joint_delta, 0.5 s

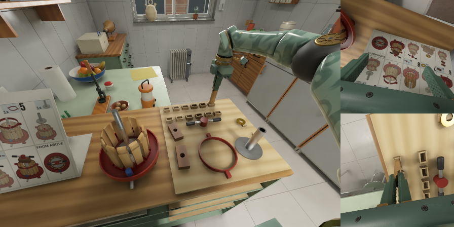R joints 117 35 -122 49 -95 100 73, 632 -386 986, 0 0 -100, -100 9 0, 6. L joints 153 76 -109 121 159 -131 94, 382 356 1142, 17 0 -99, 0 100 0, 110. Torso joints 277. Base. Head -16 43. Camera 171 -22 1317, 70 -20 -69, -27 -96 0

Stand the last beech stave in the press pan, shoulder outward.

R533496493504495535464494 B500500500
